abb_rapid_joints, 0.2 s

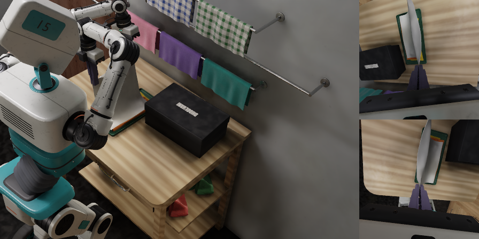R joints 136 -4 -110 88 138 -82 81, 350 46 202, -1 -13 -99, -8 -99 13, 3. L joints 101 12 -78 57 101 -97 -137, 565 28 210, 1 -25 -97, 9 97 -24, 2. Torso joints 281. Base. Camera -694 -1092 1480, 60 40 -70, 60 -79 7
T_ROB_R: MoveAbsJ [136.1,-3.8,-110.4,87.9,137.6,-82.4,81.2], vmax, fine, tool0;
T_ROB_R: g_MoveTo 3.1;
T_ROB_L: MoveAbsJ [101.2,11.7,-78.3,56.8,101.1,-96.7,-136.7], vmax, fine, tool0;
T_ROB_L: g_MoveTo 1.9;
Set_torso [280.6];
Set_base [0.0,0.0,0.0];

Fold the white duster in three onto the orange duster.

T_ROB_R: MoveAbsJ [136.1,-1.1,-110.4,90.7,137.2,-81.4,81.2], vmax, fine, tool0;
T_ROB_R: g_MoveTo 6.0;
T_ROB_L: MoveAbsJ [101.4,9.9,-78.4,55.7,100.8,-96.8,-135.6], vmax, fine, tool0;
T_ROB_L: g_MoveTo 0.0;
Set_base [-0.2,0.0,0.0];
